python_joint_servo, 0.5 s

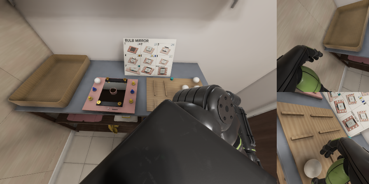R joints -54 0 75 124 79 -73 -47, 49 -485 67, 0 0 -100, 99 -15 0, 58, tips 15 10 124, 23 84 125, 6 83 125, -10 40 66, -21 39 59. L joints 114 62 -74 111 86 -97 48, 440 273 451, 0 0 -100, -100 0 0, 96, tips 15 12 123, 21 -106 124, 4 -106 125, -13 -107 122, -28 -104 102. Torso joints 462. Base. Head -44 55. Camera 71 -50 620, 41 -40 -82, -69 -72 0
right.servo_j([-0.937, -0.002, 1.312, 2.161, 1.377, -1.277, -0.828])
right.gripper.move(0.058)
right.move_thumb(0.015, 0.010, 0.124)
right.move_index(0.023, 0.084, 0.125)
right.move_middle(0.006, 0.083, 0.125)
right.move_ring(-0.010, 0.040, 0.066)
right.move_little(-0.021, 0.039, 0.059)
left.servo_j([1.990, 1.084, -1.283, 1.939, 1.505, -1.690, 0.837])
left.gripper.move(0.096)
left.move_thumb(0.015, 0.012, 0.123)
left.move_index(0.021, -0.106, 0.124)
left.move_middle(0.004, -0.106, 0.125)
left.move_ring(-0.013, -0.107, 0.122)
left.move_little(-0.028, -0.104, 0.102)
torso.move(0.462)
base.move(0.000, 0.000, 0.000)
head.move(-0.768, 0.961)

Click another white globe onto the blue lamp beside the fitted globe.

right.servo_j([-0.918, -0.015, 1.281, 2.139, 1.350, -1.257, -0.856])
right.gripper.move(0.059)
head.move(-0.765, 0.961)
